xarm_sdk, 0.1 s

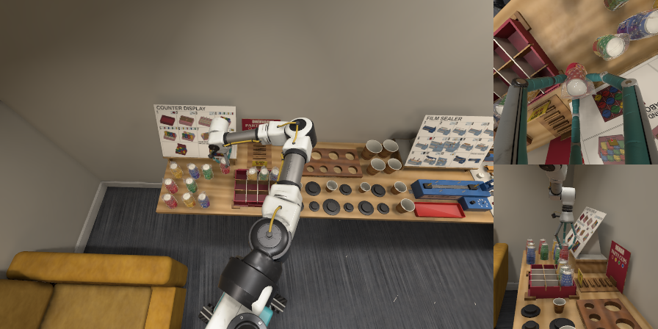R 443 -553 138, 1 -1 -100, 83 -56 1, 40, tips 0 -25 199, 24 14 199, -24 14 199. Base. Head -59 60. Camera 10 -70 1213, 26 -43 -87, -86 -52 0
arm.set_servo_cartesian([442.8, -553.2, 137.6, 179.5, 0.2, 56.1])
arm.set_gripper_position(195)
arm.move_thumb(0.0, -24.9, 198.9)
arm.move_index(23.5, 14.0, 199.0)
arm.move_middle(-23.5, 13.8, 199.1)
base.move(0.0, 0.0, 0.0)
head.move(-59.0, 59.5)

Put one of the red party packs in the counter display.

arm.set_servo_cartesian([393.5, -559.2, 160.2, 179.7, 4.2, 68.7])
arm.set_gripper_position(125)
arm.move_thumb(0.0, -15.9, 196.9)
arm.move_index(10.6, 6.3, 195.5)
arm.move_middle(-10.5, 6.2, 195.5)
base.move(0.0, 0.1, 0.0)
